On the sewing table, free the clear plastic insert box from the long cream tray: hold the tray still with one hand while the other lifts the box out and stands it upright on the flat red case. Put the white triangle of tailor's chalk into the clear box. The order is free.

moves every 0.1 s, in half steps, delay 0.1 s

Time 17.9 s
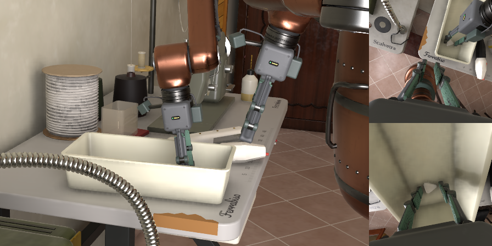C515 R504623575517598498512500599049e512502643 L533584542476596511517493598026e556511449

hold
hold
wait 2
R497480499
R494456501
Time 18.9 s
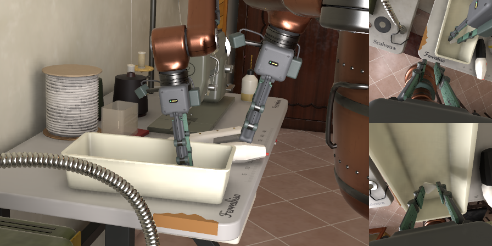C515 R502611575517599498512500599038e516499647 L533584542476596511517493598026e556511449

R460378543502508503500
R450406577502510503500
R441440610503510505500
R437466628503510505500
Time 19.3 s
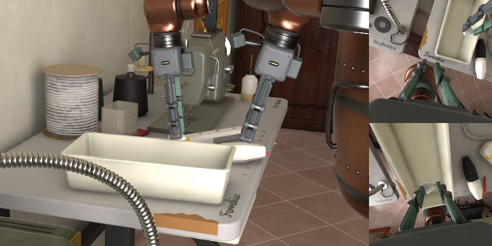C515 R495592584514599498516500599038e530495657 L533584542476596511517493598026e556511449

R435482636504512507500
R436490641504512507500
R436492641505512509500e559510535
R437494643503512510500
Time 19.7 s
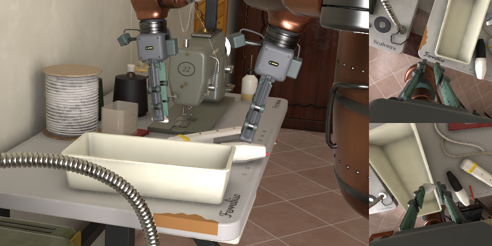C515 R486590602511599498521500598038e538495662 L533584542476596511517493598026e556511449

R437494643503514510500
R436494641503514510500
R434494642505512509500
R434494642505512509500
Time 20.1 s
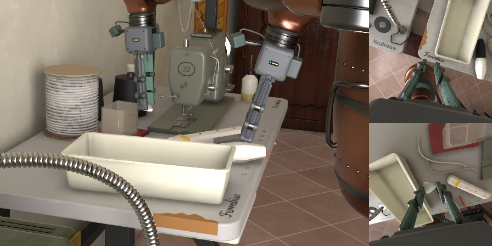C515 R475589626507600498529500596038e546496667 L533584542476596511517493598026e556511449

R434492642505512509500e506504503
R436494641504512507500
R438498637504510507500
R440506629504508507500
